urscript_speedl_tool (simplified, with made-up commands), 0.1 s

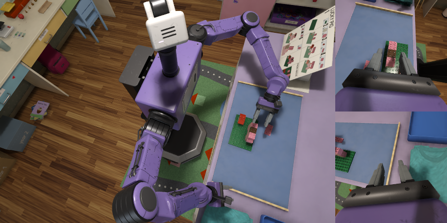R 166 931 -48, 71 71 -1, -2 0 -100, 40. L 361 926 288, -28 67 -69, -93 0 38, 48. Base. Camera 1077, -12 92 37, 99 13 0

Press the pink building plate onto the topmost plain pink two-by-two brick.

right: speedl(in_tool([0.000, 0.000, 0.000, 0.00, 0.00, 0.00]), a=5)
right: rq_move(146)
left: speedl(in_tool([0.003, -0.189, -0.094, -0.12, -0.12, 0.20]), a=5)
left: rq_move(124)
set_base([0.000, 0.000, 0.00])
